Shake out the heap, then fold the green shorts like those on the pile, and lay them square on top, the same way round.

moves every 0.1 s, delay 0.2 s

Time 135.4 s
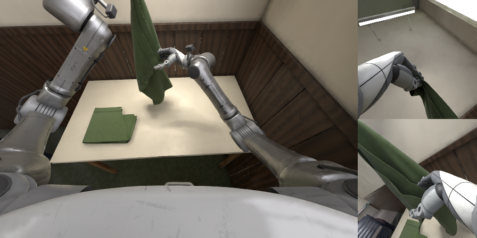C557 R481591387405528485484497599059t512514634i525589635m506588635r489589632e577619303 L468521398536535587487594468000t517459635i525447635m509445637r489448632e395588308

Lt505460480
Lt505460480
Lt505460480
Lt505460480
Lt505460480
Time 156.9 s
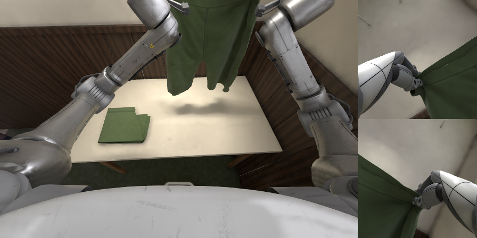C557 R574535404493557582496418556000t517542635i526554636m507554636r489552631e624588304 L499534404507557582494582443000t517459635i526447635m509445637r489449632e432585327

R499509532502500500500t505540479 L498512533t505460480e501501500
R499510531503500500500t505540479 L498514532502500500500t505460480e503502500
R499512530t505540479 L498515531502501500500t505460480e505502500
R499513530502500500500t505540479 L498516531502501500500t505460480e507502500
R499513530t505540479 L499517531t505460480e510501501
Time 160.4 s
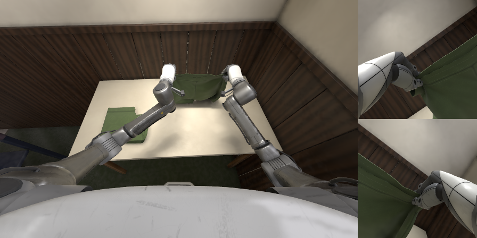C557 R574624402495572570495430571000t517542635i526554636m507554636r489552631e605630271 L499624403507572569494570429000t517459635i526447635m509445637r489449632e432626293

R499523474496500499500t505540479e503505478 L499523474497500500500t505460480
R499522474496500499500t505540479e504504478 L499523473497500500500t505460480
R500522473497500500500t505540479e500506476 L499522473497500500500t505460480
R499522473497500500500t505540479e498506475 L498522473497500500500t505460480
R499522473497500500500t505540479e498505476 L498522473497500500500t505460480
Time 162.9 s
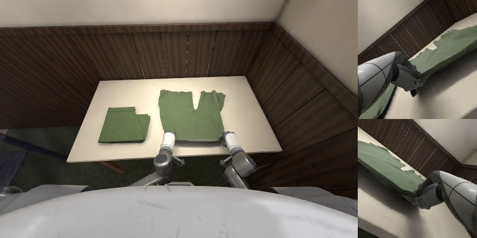C557 R573681327496590544494456590000t517543635i526554636m507554636r489552631e596635200 L499680328504590543492544410000t517459635i526447635m509445637r489449632e422642235

Rt505540479 Lt505460480
Rt505540479 Lt505460480
Rt505540479 Lt505460480
Rt505540479 Lt505460480
Rt505540479 Lt505460480
Rt505539480i493478489m499487493 L500500499t505461480i493521489m496514492
Rt502524489i496490495m500498496r500509502 Lt502476489i497509496m497504496r499491501
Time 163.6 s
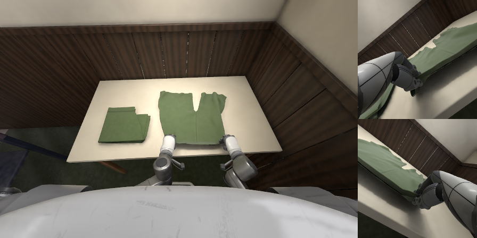C557 R573682324496590543493457590000t517543635i526554636m507554636r489552631e595633197 L499682325504591542492542410000t517459635i526447635m509445637r489449632e422642232

Rt498497497i500513501m501513500r500519502 L499500499t498503498i500488500m498487499r499478502
Rt496478499i500522500m501522500r500529502 Lt497521499i501472501m499480499r500475501
Rt496474500i500524499m501525500r500517499 Lt496525500i501474499m499475500r500479499
Ri499517499m501516499r500509498 Lt497519501i498482499m499484500
R499500499t499493500i499507499r500504498 Lt499506500i498495499m499493499
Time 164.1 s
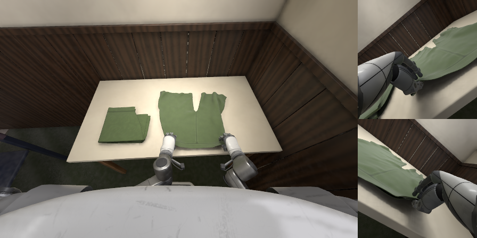C557 R573682324496590543493457590011t517538633i526566636m506566636r489570633e595633197 L498682325504591542492542410013t516463633i526435636m507434636r488429633e422642232

Rt500499500 Li499500500m500499500
Ri500499500 Lt500499500
Rt500501500 Lt500499500
Lm500501500
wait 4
R500499500 L499500500
L498500500
hold
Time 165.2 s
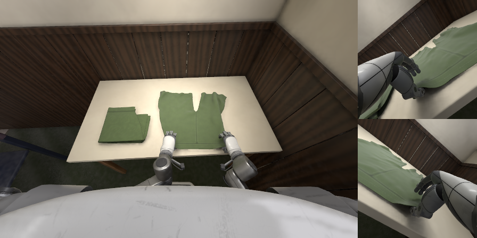C557 R573682324496590543493457590045t514520634i525581635m507582635r489582631e595633197 L499682325504591542492542410046t514480634i525419635m507419636r488418632e422642232

R500500499
hold
hold
R500494496 L500495495
R500489491 L499490491
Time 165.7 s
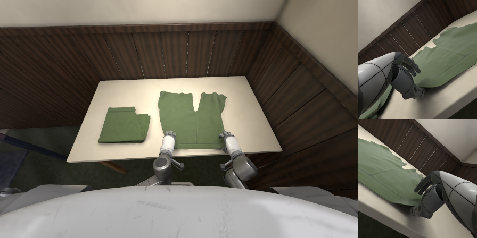C557 R573682324496590543493457590045t514520634i525581635m507582635r489582631e595633197 L498682325504591542492542410046t514480634i525419635m507419636r488418632e422642232

R500485486e511491489 L499486486
R499482484e512490488 L500482484500501500500
R499483486499500500500e509491490 L499481487498504500500
R499485490498501500500e507493494 L496481493496506501500
R498488494498501500500e507495497 L491482498495509502500
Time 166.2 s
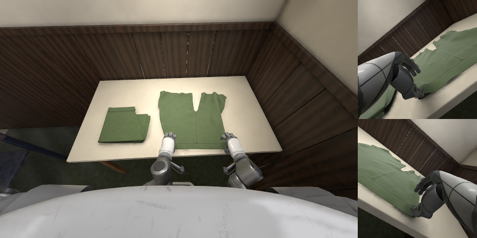C557 R573676319497590543493457590045t514520634i525581635m507582635r489582631e599630192 L498676320504591542491542410046t514480634i525419635m507419636r488418632e420641228

R498490496498501500500e507497500 L488483500493512502500
R498492497497502499500e506499502 L485485500492513501500
R498492498497502499500 L484486500493513501500
R499493499498502500500 L485488501494513502500
R499494500 L487489502495514503500
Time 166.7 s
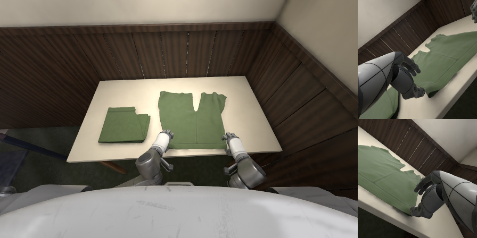C557 R573670315498592539495461592045t514520634i525581635m507582635r489582631e603628191 L493667318509595530473532409046t514480634i525419635m507419636r488418632e407637234

R499494500499502500500 L487491502496514503500
R499494500499502500500 L486492503496514502500
R499494499499502500500 L485493505496514502500
R499495499 L485493506496514502500
R500496500499501500500 L487495506496512502500e474467529
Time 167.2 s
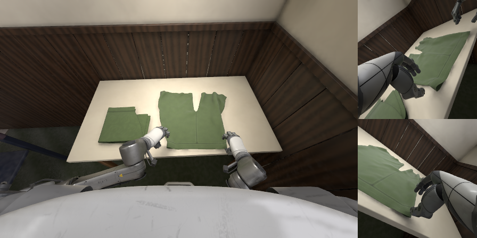C557 R572667315499593536499464593045t514520634i525581635m507582635r489582631e603628192 L485662319511598518446521418046t514480634i525419635m507419636r488418632e389625248

R500497500499501500500 L489496505497510502500
R500498499499501500500 L491497504498508501500
L494498502498506501500
L497499501
hold
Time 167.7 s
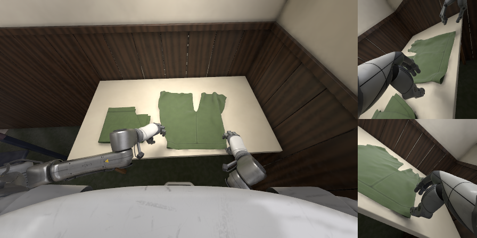C557 R572666315500594534501466594045t514520634i525581635m507582635r489582631e603629193 L479660321510599511431515429046t514480634i525419635m507419636r488418632e377610261

hold
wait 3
L501500499
L502500498
hold
L500499499
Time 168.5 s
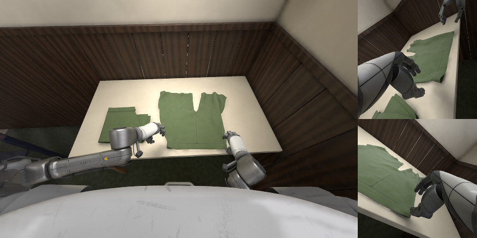C557 R572666315500594534501466594045t514520634i525581635m507582635r489582631e603629193 L479661321510599510430514430046t514480634i525419635m507419636r488418632e376608263

hold
B501501500
B509503500
B523508500
B536513500
B545516500
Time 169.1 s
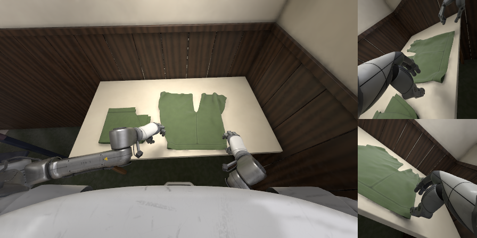C557 R572666316500594535501465594045t514520634i525581635m507582635r489582631e603629194 L479660322510599510430514430046t514480634i525419635m507419636r488418632e376608265

B547517500
B542516500
B531512500
B516506500
hold
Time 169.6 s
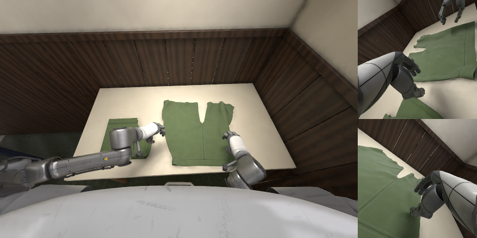C557 R572666314500594534501466594045t514520634i525581635m507582635r489582631e604628189 L479661320510599509430514430046t514480634i525419635m507419636r488418632e378608259

hold
hold
hold
hold
hold
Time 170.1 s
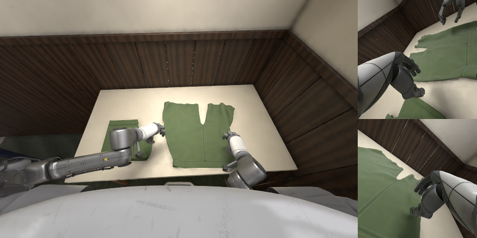C557 R572666315500594534501466594045t514520634i525581635m507582635r489582631e603629193 L479660322510599510430514430046t514480634i525419635m507419636r488418632e376608264

hold
hold
hold
R500499506499499500500 L502500497500502500500i500499500m500499500
R500498515498498500500 L505500494500504500500t499504500i500496500m500495500r500496500
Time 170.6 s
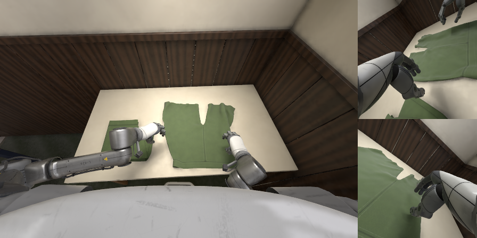C557 R572666315500594534501466594045t514520634i525581635m507582635r489582631e603629193 L479660321510599510430514430046t514480634i525419635m507419636r488418632e376608263

R501496524496496499500 L508500491500506500500
R502495530495495499500 L510500488500508500500m500497500
R503495536494494500500 L511501485500510500500
R504495539493493499500 L512501483500511500500
R505495539493493499500e531491561 L512501483500512500500
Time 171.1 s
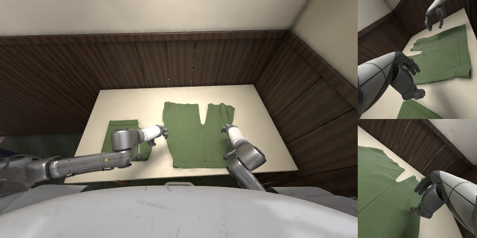C557 R572665325499596529495471596045t514520634i525581635m507582635r489582631e611631207 L482661318510599509424514437053t513484634i525415635m507414636r488414632e376607265

R505495538493493499500 L512502485499512500500
R506496536493493499500 L511502485499512499500
R506496534493493499500 L510502486499512499500
R506497531494492500500 L509502487500512500500
R507498528495490500500 L509502488500511500500
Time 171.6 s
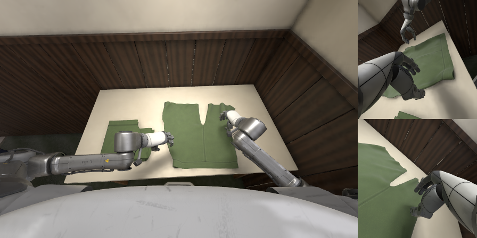C557 R575664345498599516482484597045t514520634i525581635m507582635r489582631e626626238 L488662309512599507412514455054t513484634i525415635m507414636r488414632e377605270

R509499526497488499500 L509502489500509499500
R510499525498485499500 L508503490499507499500
R512500525499484499500 L508504489499506499500
R515501524499484499500 L507504489500506499500
R517503522499484500500 L507504491500506499500
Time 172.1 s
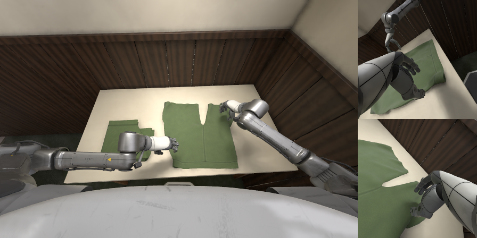C557 R580663362498600506459494591045t514520634i525581635m507582635r489582631e635614259 L494664302514599504405515473054t513484634i525415635m507414636r488414632e378604276

R518503521499484500500 L507504491500507499500
R520504520499484499500 L506505491500507499500
R522505519499484499500 L505505492500506499500
R523506517499484499500 L505505493500506499500
R524506516498484499500 L505505493500506500500
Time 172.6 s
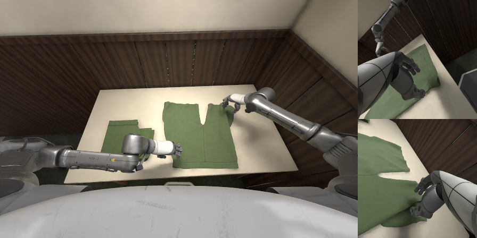C557 R589666373499600503436497577045t514520634i525581635m507582635r489582631e641597275 L497667298516599502403516484054t513484634i525415635m507414636r488414632e380604279

R522505513498486499500 L504505494500506500500
R519505509499488500500 L503504495500505499500
R514504506499490500500 L502504496500504499500
R509501504500493499500 L501502497
R504500501500497499500 L500500498500501500500
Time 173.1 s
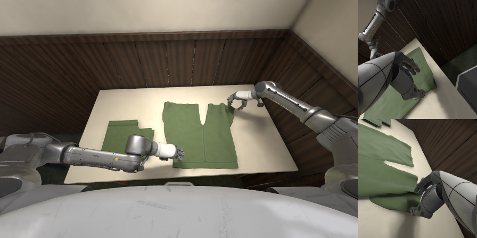C557 R602670382499600500416499555045t514520634i525581635m507582635r489582631e637591288 L500670294517599501402517495054t513484634i525415635m507414636r488414632e383604283

hold
hold
R500499499
hold
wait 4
R499501499 L499502499t501496500i500503500m500504500r500504500
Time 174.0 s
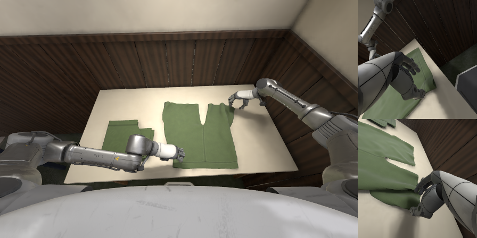C557 R604671383500600500414500551045t514520634i525581635m507582635r489582631e635591291 L500670294517599501402517497054t513484634i525415635m507414636r488414632e383603284

R499505499 L500505499t500495500i500502500m500502500r500505500
R499509498 L501509499t501483498i499509499m500505499
R499511498 L501512499t500498500i500502500m500502500
R499514499 L501514499t500492498i500505499m500505499
R499516499 L501515499t499506501i500498501m500501500
R499517499 L501516499
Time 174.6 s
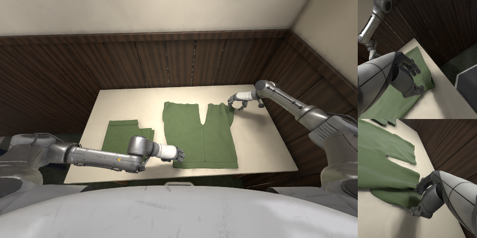C557 R604674383500600500414500551045t514520634i525581635m507582635r489582631e633593291 L501674294517599500401517497037t515473633i525421635m507419635r488419632e384605284

R499517499 L501516499t499506501m500498501
R499515499 L501515498m500499500
R498512498 L501513498
R499509499 L501509499
R500506499m500500501 L501506499
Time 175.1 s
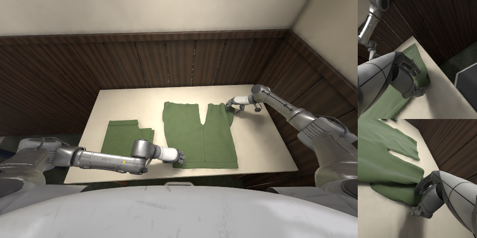C557 R604683383500600500414500551045t514520634i525581635m507582635r489582631e628598293 L502682294517599501401517497043t514479634i525419636m507419635r488419632e387610282

R500503499
hold
Ri500501500m499501501
hold
Rt500501500i500499500m499500501r500499500 Lt500499500i500503499m500501500r500502500
